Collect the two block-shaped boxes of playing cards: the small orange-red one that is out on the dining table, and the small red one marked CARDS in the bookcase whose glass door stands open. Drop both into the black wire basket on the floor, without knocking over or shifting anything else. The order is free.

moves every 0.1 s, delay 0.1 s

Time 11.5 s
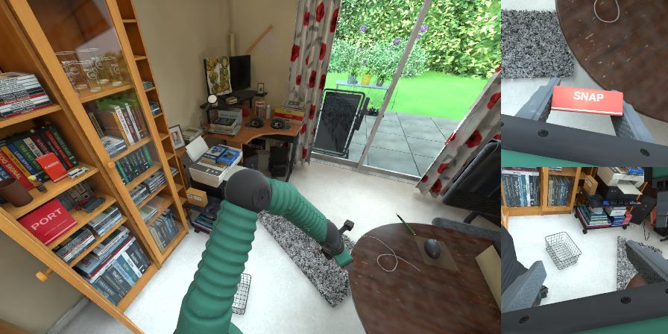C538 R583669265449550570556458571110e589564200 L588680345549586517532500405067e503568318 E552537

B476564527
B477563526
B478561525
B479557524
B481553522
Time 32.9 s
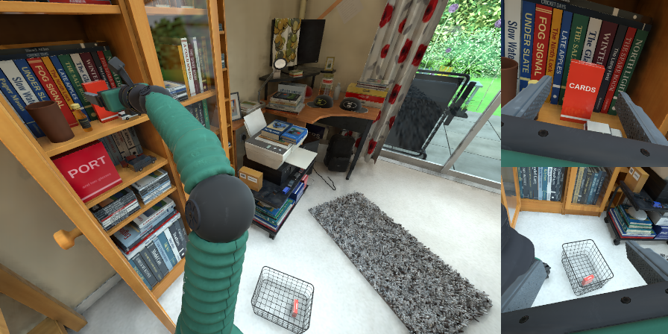C538 R584669264449550570556458571110e589564201 L392543399419509558558500582088e492551295 E552537

L496498504
L500499501
hold
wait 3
L500499498
hold
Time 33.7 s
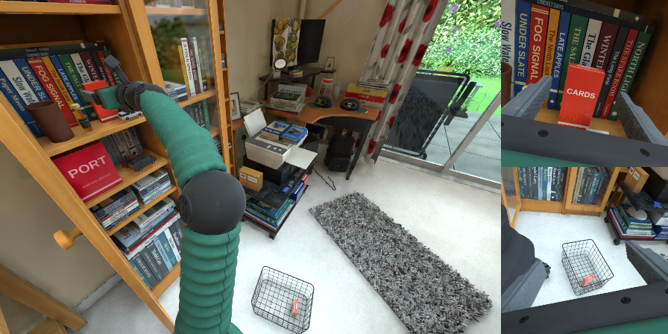C538 R584669264449550570556458571110e589564201 L390542401419509558558500581088e488552298 E552537

hold
hold
L493499505500498500500
L485501511500495500500
L477503516500495500500e482510526
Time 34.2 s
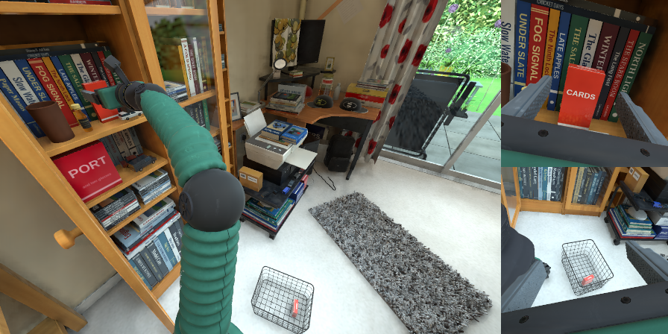C538 R584669264449550570556458571110e588564202 L388542402418509557557500582088e488552300 E552537

L473502518e473509523
L473498515e472508518
L478498512e477507514
L488497506e487504508
Le496502502
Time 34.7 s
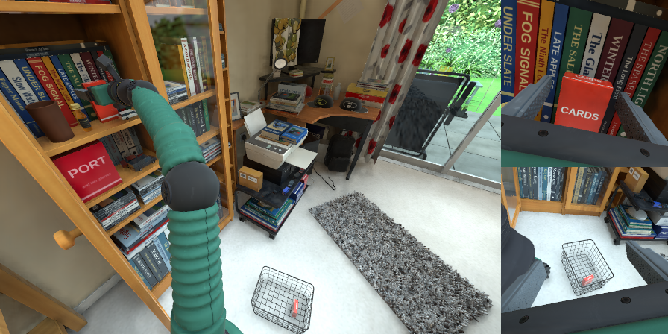C538 R584669264449550570556458571110e589564201 L376544410416509553554500584088e476557310 E552537

hold
hold
hold
L500498499500500500460
L500498499500500500460
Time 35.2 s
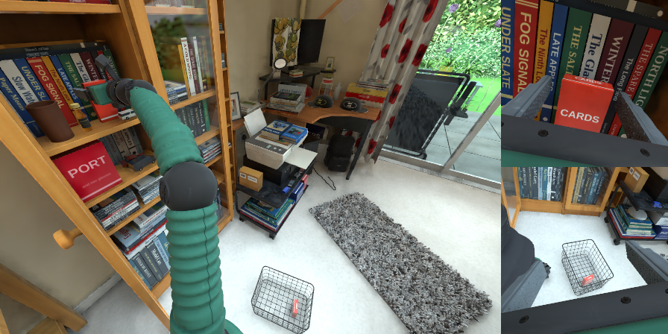C538 R584669264449550570556458571110e589564201 L376543410416509554554500584088e475557311 E552537

L500498499500500500460
L499499498500500500460
L500499498501500500460
L500499498500499500490
L500494499500500500490
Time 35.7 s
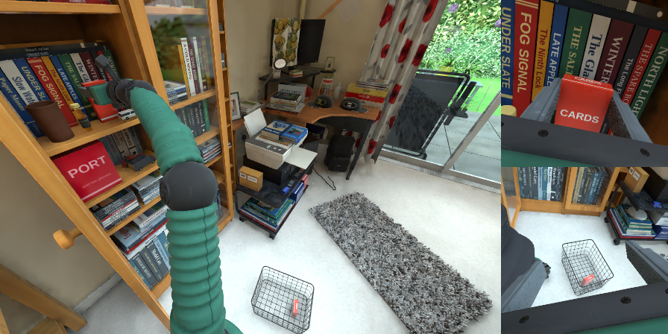C538 R584669264449550570556458571110e588564202 L376543410416508554554500584060e475557311 E552537

L500485498500500500490e490498497
L504475495
L510470490
L523475483
L537485474
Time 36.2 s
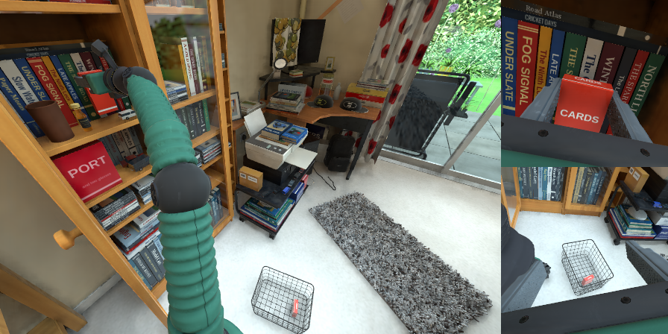C538 R584669264449550570556458571110e589564201 L379535408416509554554500584060e473557309 E552537

L545493468
L547497466
L547503470499501499500
L548511478498503500500
L547520493496507501500
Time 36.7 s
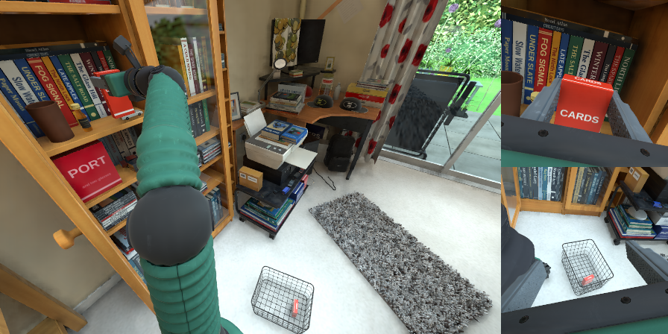C538 R584669264449550570556458571110e588564202 L403533394417508555555501583060e479548286 E552537

L543529511494511502500
L538536523493514502500
L536539529492515503500
L534540529492516503500
L535541527492516503500
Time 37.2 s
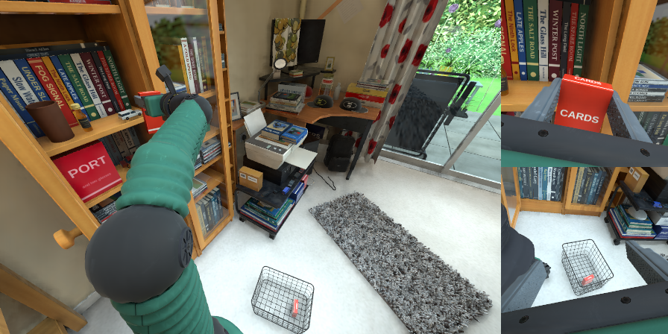C538 R584669264449550570556458571110e588564202 L424550403430512570571512569060e474546276 E552537

L535541525492516502500
L536541523492516502500
L537542520492516503500
L538543518492515503500
L538543516492515503500
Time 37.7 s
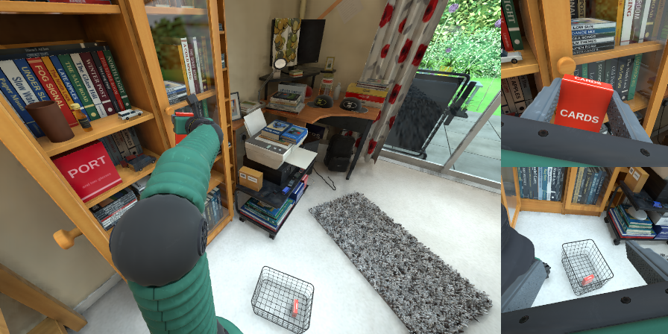C538 R584669264449550570556458571110e588564201 L443573416451520585586525544060e478547280 E552537

L539544514492515503500
L539544511492516503500
L539543509492516503500
L538544506492515502500
L538545504492515502500
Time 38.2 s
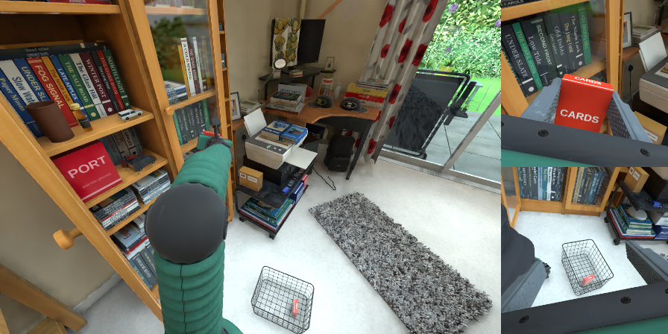C538 R584669264449550570556458571110e588564201 L463596423474530592593534515060e483548286 E552537

L539545502492515503500
L539544500493515503500
L539544497493515503500
L538544495492515503500
L538544493492515503500
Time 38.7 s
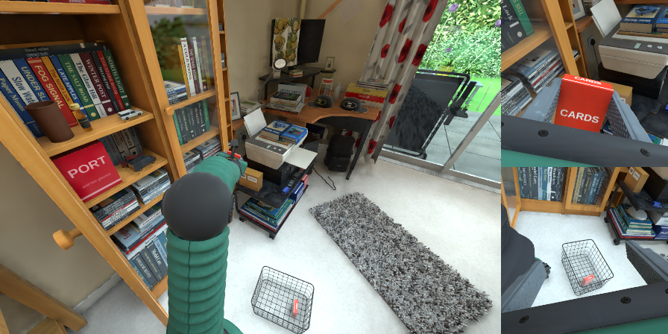C538 R584669264449550570556458571110e588564201 L483621424496542590591539486060e484550294 E552537

L538544492493515502500
L537544490493516502500
L536545487493516503500e488510523
L535544484493516503500e487511524
L535544483492515503500e489513524
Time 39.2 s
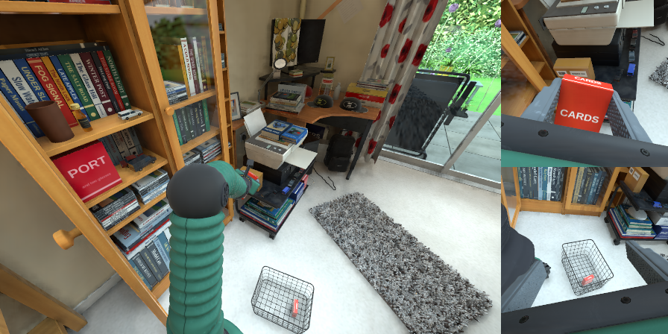C538 R584669264449550570556458571110e588564201 L503646419517555582581539457060e481554305 E552537

L534544481492515503500e491515525
L533544479493516503500e493517525
L531544477493516502500e493518525
L529545475492516502500
L528544473492516503500
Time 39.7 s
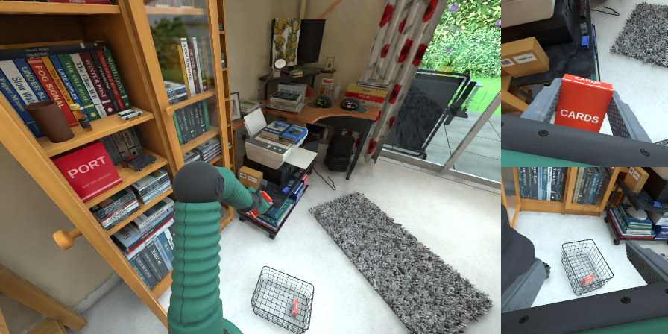C538 R584669264449550570556458571110e588564201 L520670409535566566564535432060e476562318 E552537

L527544471492516503500
L525544469492515503500
L523544467492515503500
L522543465492516503500
L520542464492517503500
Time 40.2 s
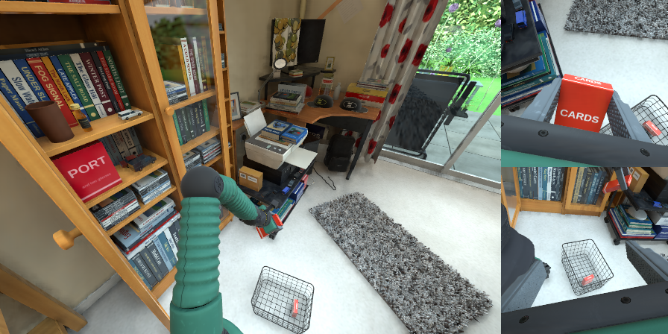C538 R584669264449550570556458571110e588564201 L534695393546577544540527412060e474575331 E552537

L518542463492517503500
L515542462491516504500
L513542460491516504500
L511541458491517503500
L510539458492517503500
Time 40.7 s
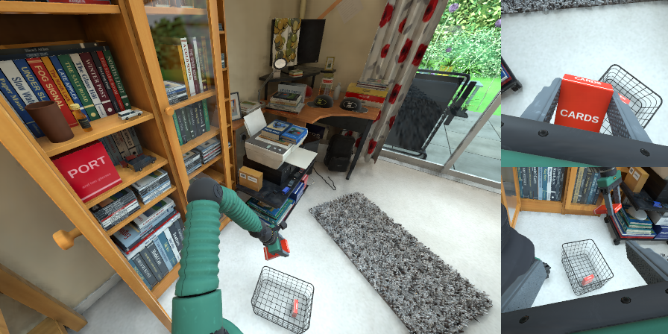C538 R584669264449550570556458571110e588564201 L542718374551585517510514401060e470593341 E552537

L508538460492516503500
L507533465493514503500e496540509
L505524473494510502500
L502513483497506502500
L500504492499503501500
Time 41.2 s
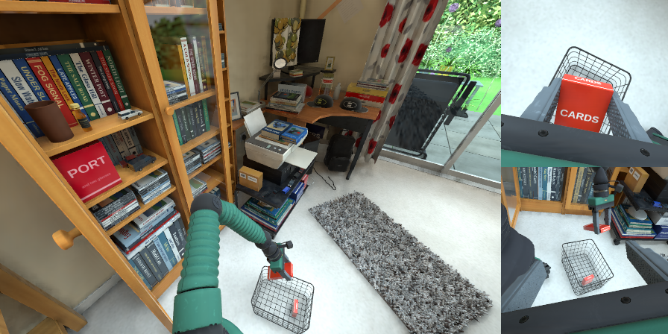C538 R584669264449550570556458571110e588564201 L547736356548587494486501401060e468613347 E552537

hold
hold
L500498500
hold
R500503499e501504501 L500502499e500505500
R500510499e501511501 L500509499e500512500
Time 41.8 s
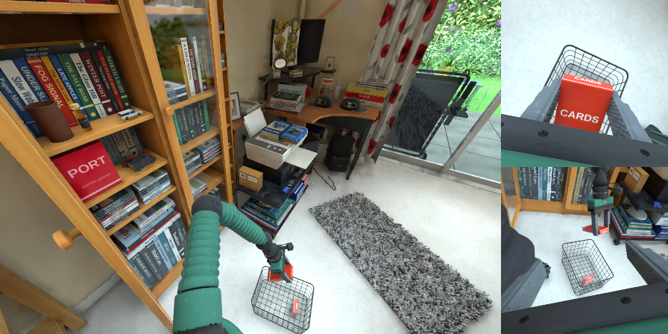C538 R584669264449550570556458571110e588564201 L546736355548588493484500401060e468615347 E552537

R500518499e501519501 L500517500e500519500
R500523499e502524500 L500522500e501524500
R499526499e504526500 L500525499e501526501
R499523499e502524500 L500523499e501524500
R500521499e501522501 L500521500e501522500
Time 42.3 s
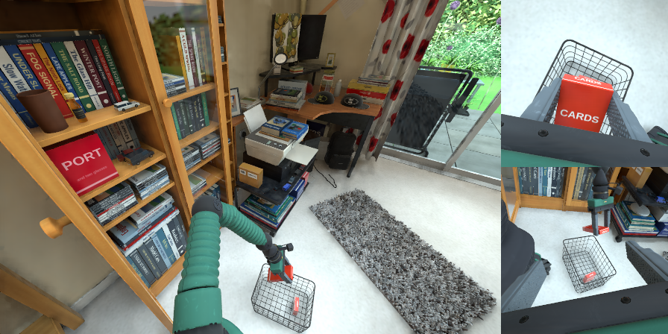C538 R584670264449550570556458571110e589565202 L547738355548588493484500401060e468616347 E552537

R500519499e500521501 L499518500e501520500
R500519500e500521500 L499518500e501520500
R500519500e500521500 L500519500e501521500
R500519499e500521500 L500519500e501521500
R500517499e498520500 L500516500e500519500
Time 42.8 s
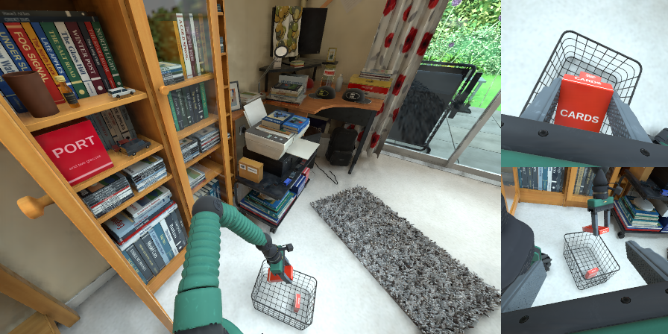C538 R584671264449550570556458571110e590565202 L547738355548588493484500401060e468616347 E552537

R500512499e495516500 L500510500e499514499
L500504499e498506499
R499500499 Le500502500
hold
L500498500
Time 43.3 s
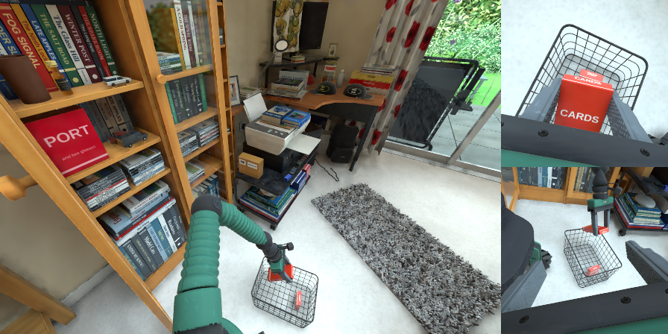C538 R584668264449550570556458571110e588563202 L547736355548588493484500401060e468614347 E552537

hold
hold
L500504499
L500512499
L500524499
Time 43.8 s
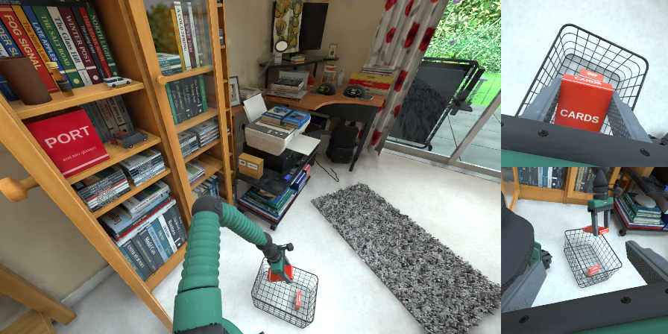C538 R584669264449550570556458571110e588564202 L547738355548588493484500401060e468616347 E552537

L500535500
L500543500
L500547500
L500548499
L500547499
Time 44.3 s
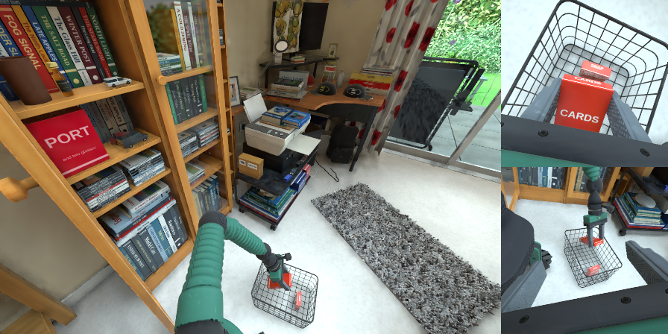C538 R584669264449550570556458571110e588564202 L547759355548587492484500401060e470634347 E552537

L500543499
L500540500
L499533500
L499525501501500500525e500532486
L500515501e499521489
